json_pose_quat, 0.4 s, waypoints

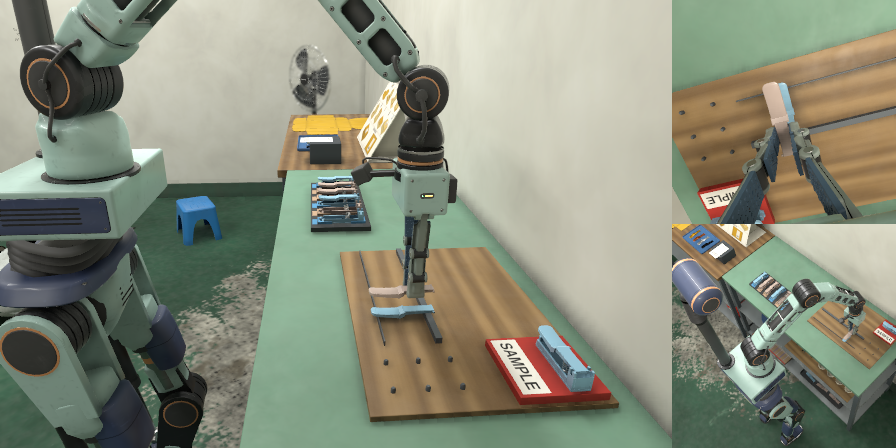R 547 -153 80, 1 -1 -100, -2 100 -1, 17. Base. Camera 394 -793 435, 5 93 -38, 100 -5 0
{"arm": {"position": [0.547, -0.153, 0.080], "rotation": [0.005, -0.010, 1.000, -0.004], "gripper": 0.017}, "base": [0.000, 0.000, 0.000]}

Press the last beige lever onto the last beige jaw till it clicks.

{"arm": {"position": [0.525, -0.001, 0.083], "rotation": [0.003, -0.007, 1.000, -0.001], "gripper": 0.000}}
